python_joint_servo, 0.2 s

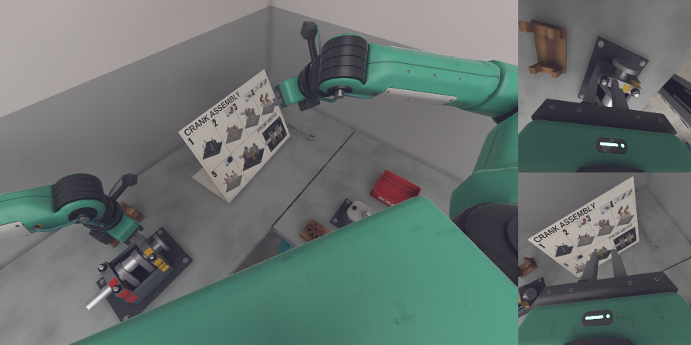R joints 84 69 -75 137 -123 76 62, 535 -261 355, 69 11 -71, 16 -99 0, 25. L joints 89 51 -111 129 -105 73 30, 421 205 132, 0 0 -100, -77 -64 0, 25. Torso joints 782. Base. Head -22 54. Camera 123 -28 683, 54 -22 -81, -37 -93 0
right.servo_j([1.470, 1.198, -1.307, 2.390, -2.147, 1.319, 1.075])
right.gripper.move(0.025)
left.servo_j([1.560, 0.890, -1.943, 2.247, -1.828, 1.281, 0.520])
left.gripper.move(0.025)
torso.move(0.782)
base.move(0.000, 0.000, 0.000)
head.move(-0.384, 0.942)

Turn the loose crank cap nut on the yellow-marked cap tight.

right.servo_j([1.471, 1.198, -1.306, 2.389, -2.146, 1.319, 1.074])
left.servo_j([1.528, 0.896, -1.907, 2.245, -1.834, 1.303, 1.028])
head.move(-0.385, 0.942)
